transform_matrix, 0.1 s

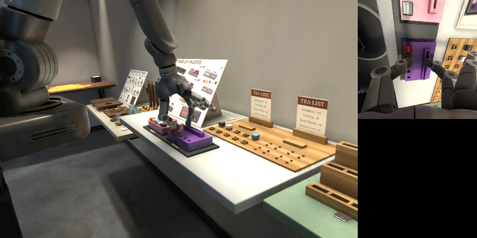R 484 -46 65, 18 -4 -98, 96 -19 19, 26, tips 0 -23 174, 30 121 160, 0 26 178, -30 123 157. Base. Camera -45 -681 327, 61 74 -29, 76 -65 -7
matrix: 0.192 0.964 0.182 0.484 0.981 -0.188 -0.038 -0.046 -0.002 0.185 -0.983 0.065; gripper: 0.026; thumb: 0.000 -0.023 0.174; index: 0.030 0.121 0.160; middle: 0.000 0.026 0.178; ring: -0.030 0.123 0.157
base: 0.000 0.000 0.000

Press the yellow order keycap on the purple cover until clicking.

matrix: 0.193 0.960 0.202 0.489 0.981 -0.189 -0.042 -0.048 -0.002 0.206 -0.979 0.092; gripper: 0.018; thumb: 0.000 -0.022 0.175; index: 0.030 0.117 0.163; middle: 0.000 0.017 0.176; ring: -0.030 0.118 0.162
base: 0.001 0.000 0.000
